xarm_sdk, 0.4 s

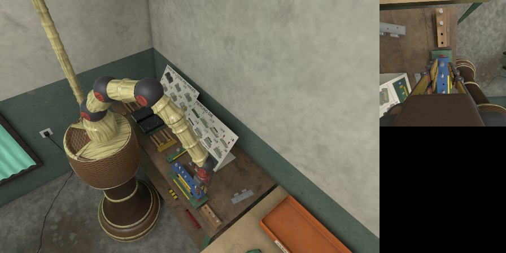R 426 -470 990, -1 1 -100, -98 -22 0, 29. Base. Camera 113 -937 2173, 29 58 -76, 91 -41 3
arm.set_servo_cartesian([426.4, -470.3, 990.1, 179.8, 0.6, -77.4])
arm.set_gripper_position(186)
base.move(0.0, 0.0, 0.0)

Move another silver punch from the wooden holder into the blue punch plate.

arm.set_servo_cartesian([448.7, -571.7, 961.9, 179.7, 0.0, -77.4])
base.move(0.0, -0.2, 0.0)
